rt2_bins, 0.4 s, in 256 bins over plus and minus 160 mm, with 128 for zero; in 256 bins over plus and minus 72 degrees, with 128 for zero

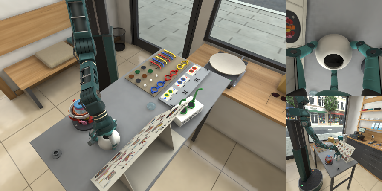R 553 107 20, 0 0 -100, -85 -53 0, 95, tips 0 -57 153, 47 27 152, -49 28 153. Base. Camera 941 240 759, -65 5 -75, 7 100 1

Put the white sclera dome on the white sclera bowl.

0 128 128 131 128 128 128 119 128 130 128 126 126 128 130 127 127 128 128 128
